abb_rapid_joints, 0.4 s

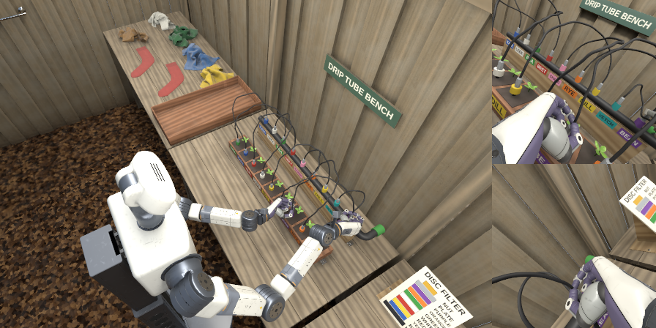R joints 35 15 -26 72 -8 -36 117, 782 -174 1005, 73 58 -35, 59 -80 -8, 0, tips 19 38 104, 20 49 106, 7 43 65, -9 40 58, -21 40 53. L joints 12 5 -43 90 -53 -46 141, 601 -12 927, 73 -58 -35, -65 -76 -9, 0, tips 20 -39 104, 19 -52 106, 6 -44 65, -10 -41 58, -21 -40 52. Torso joints 785. Base. Camera 74 -513 2204, 29 53 -80, 87 -50 -1
T_ROB_R: MoveAbsJ [35.4,14.7,-25.7,72.5,-7.5,-36.0,116.7], vmax, fine, tool0;
T_ROB_R: g_MoveTo 0.0;
T_ROB_R: Set_thumb [19.0,37.6,104.0];
T_ROB_R: Set_index [19.8,49.2,105.6];
T_ROB_R: Set_middle [6.6,43.4,65.4];
T_ROB_R: Set_ring [-9.4,39.9,58.3];
T_ROB_R: Set_little [-21.0,39.7,52.6];
T_ROB_L: MoveAbsJ [12.4,5.0,-42.9,90.1,-52.8,-46.4,141.1], vmax, fine, tool0;
T_ROB_L: g_MoveTo 0.0;
T_ROB_L: Set_thumb [19.8,-38.9,104.4];
T_ROB_L: Set_index [19.4,-52.5,106.4];
T_ROB_L: Set_middle [6.3,-43.7,64.7];
T_ROB_L: Set_ring [-9.8,-40.8,57.9];
T_ROB_L: Set_little [-21.4,-40.4,52.4];
Set_torso [785.3];
Set_base [0.0,0.0,0.0];

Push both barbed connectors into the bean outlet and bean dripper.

T_ROB_R: MoveAbsJ [36.4,13.1,-25.5,64.9,-9.0,-31.4,117.3], vmax, fine, tool0;
T_ROB_R: Set_thumb [22.2,63.4,86.5];
T_ROB_R: Set_index [25.3,26.9,85.7];
T_ROB_R: Set_middle [6.5,43.8,63.4];
T_ROB_R: Set_ring [-10.4,41.4,56.9];
T_ROB_R: Set_little [-21.4,41.9,50.5];
T_ROB_L: MoveAbsJ [13.2,3.9,-42.6,84.9,-54.3,-44.5,143.8], vmax, fine, tool0;
T_ROB_L: Set_thumb [22.0,-64.1,86.7];
T_ROB_L: Set_index [25.5,-27.6,87.0];
T_ROB_L: Set_middle [6.3,-44.7,63.2];
T_ROB_L: Set_ring [-10.7,-42.8,55.6];
T_ROB_L: Set_little [-21.3,-40.9,51.8];
Set_torso [782.3];
Set_base [0.0,0.2,0.0];
